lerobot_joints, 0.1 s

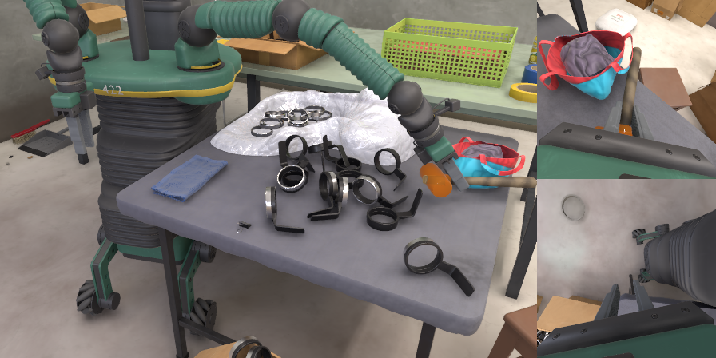R joints 1 31 40 121 -32 39 -34, 372 4 733, 0 0 -100, -100 -8 0, 30. L joints 65 74 -5 47 -35 33 -114, 248 897 673, -16 58 -80, 96 27 0, 21. Torso joints 466. Base. Camera 1271 682 1211, -85 -20 -49, -23 97 -1
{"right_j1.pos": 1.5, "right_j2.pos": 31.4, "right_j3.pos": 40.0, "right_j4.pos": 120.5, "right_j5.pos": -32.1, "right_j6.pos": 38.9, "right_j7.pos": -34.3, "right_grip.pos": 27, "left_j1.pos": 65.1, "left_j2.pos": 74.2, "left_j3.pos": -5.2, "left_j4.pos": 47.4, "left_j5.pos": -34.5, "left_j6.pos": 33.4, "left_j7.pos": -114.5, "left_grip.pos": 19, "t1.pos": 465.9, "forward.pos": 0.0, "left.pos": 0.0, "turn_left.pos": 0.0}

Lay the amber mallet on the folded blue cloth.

{"right_j1.pos": 1.6, "right_j2.pos": 31.3, "right_j3.pos": 40.0, "right_j4.pos": 120.7, "right_j5.pos": -32.1, "right_j6.pos": 38.8, "right_j7.pos": -34.3, "right_grip.pos": 27, "left_j1.pos": 62.8, "left_j2.pos": 66.9, "left_j3.pos": -5.6, "left_j4.pos": 55.3, "left_j5.pos": -34.8, "left_j6.pos": 33.3, "left_j7.pos": -113.6, "left_grip.pos": 0, "t1.pos": 466.0, "forward.pos": 0.0, "left.pos": -0.1, "turn_left.pos": 0.0}
